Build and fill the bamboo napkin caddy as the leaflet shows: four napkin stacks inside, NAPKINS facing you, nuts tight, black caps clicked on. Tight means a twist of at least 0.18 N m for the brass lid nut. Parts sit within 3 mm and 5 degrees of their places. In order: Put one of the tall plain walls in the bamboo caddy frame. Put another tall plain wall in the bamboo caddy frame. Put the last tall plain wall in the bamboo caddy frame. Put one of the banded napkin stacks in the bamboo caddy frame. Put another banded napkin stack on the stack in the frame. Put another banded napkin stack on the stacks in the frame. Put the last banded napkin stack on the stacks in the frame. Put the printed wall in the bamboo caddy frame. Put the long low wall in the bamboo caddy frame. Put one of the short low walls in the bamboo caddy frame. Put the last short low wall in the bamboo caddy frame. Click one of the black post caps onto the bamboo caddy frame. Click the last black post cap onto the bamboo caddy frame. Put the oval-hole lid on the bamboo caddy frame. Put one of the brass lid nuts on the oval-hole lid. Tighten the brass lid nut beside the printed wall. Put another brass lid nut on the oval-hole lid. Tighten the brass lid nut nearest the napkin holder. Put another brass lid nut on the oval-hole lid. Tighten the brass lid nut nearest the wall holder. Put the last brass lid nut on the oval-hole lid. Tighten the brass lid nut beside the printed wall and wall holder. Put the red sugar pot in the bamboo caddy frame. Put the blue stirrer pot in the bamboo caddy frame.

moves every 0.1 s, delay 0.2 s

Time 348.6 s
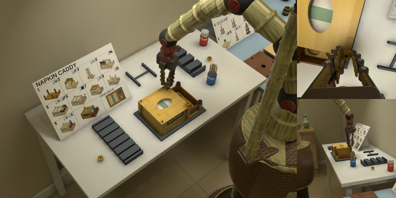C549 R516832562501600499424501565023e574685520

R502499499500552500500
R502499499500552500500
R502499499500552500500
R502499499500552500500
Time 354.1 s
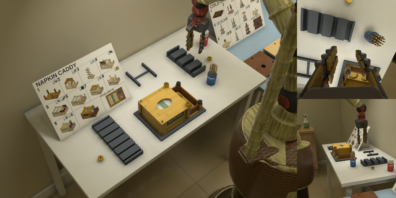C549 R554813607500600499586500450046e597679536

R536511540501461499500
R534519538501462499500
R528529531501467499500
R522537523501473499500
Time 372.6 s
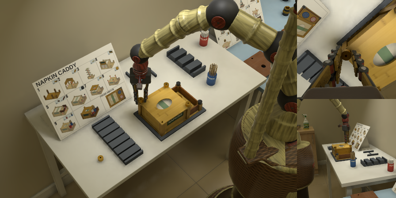C549 R487832537501600500600499491023e558692508

R501498500500552501500
R501498500500553501500
R501498500500553501500
R502498499500553501500
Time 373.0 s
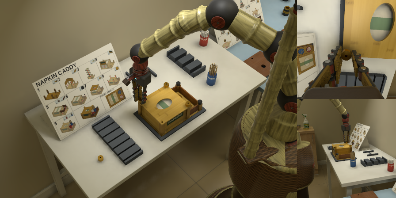C549 R487832538501600500564499423023e558692508

R502498499500552501500
R502498499500541500500
R502498499500520500500
hold
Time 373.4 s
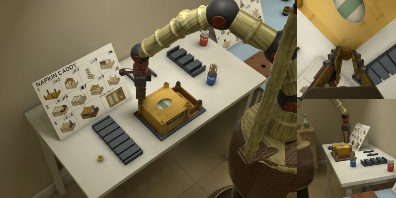C549 R486832538500600500492500400023e559691508

hold
R502498499500496500510
R502498499500489500509
R502498499501473499500
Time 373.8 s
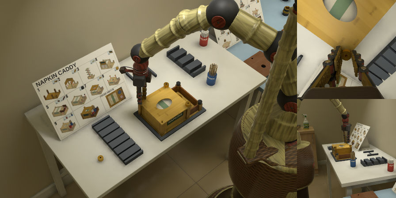C549 R486832538500600500483500402023e559691508

R502498499501457500500
R501498499500449500500
R501498500500448500500
R501498500500448500500
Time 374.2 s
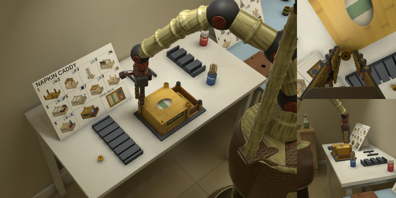C549 R487832537500600500529500404032e559691508

R501498500500448500500
R502498499501448500500
R502498499501448500500
R502498499500448500500
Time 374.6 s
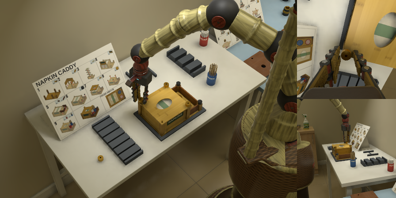C549 R487832538500600500588500453032e559691508

R501497500500449500500
R501498500500449500500
R501498500501448500500
R502498499501448500500
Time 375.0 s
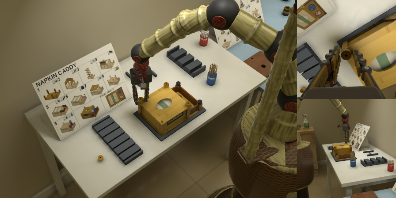C549 R487832538500600500596500528032e559691508

R502498499501448500500
R501498500500448499500
R501498500500448499500
R501498500500448500500
